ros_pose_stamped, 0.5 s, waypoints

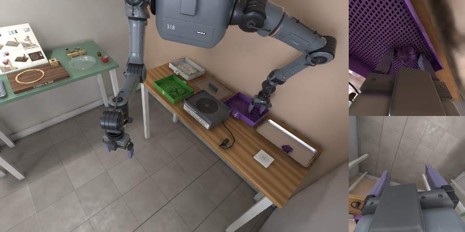R 516 -147 160, 0 0 -100, 0 -100 0, 94. L -152 497 26, 0 0 -100, -20 98 0, 67. Base. Camera 882 163 876, -67 -15 -73, -29 95 7
right_pose: {position: {x: 0.5161, y: -0.1474, z: 0.1597}, orientation: {x: -1.000, y: 0.000, z: 0.000, w: 0.000}}
right_gripper: {position: 0.0940}
left_pose: {position: {x: -0.1516, y: 0.4967, z: 0.0262}, orientation: {x: 0.100, y: -0.995, z: -0.001, w: 0.001}}
left_gripper: {position: 0.0672}
base: {forward: 0.0000, left: 0.0000, turn_left: 0.000}

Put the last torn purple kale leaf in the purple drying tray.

right_pose: {position: {x: 0.5160, y: -0.1475, z: 0.1596}, orientation: {x: -1.000, y: 0.000, z: 0.000, w: 0.000}}
left_pose: {position: {x: -0.1484, y: 0.4994, z: 0.0562}, orientation: {x: 0.100, y: -0.995, z: -0.001, w: 0.001}}
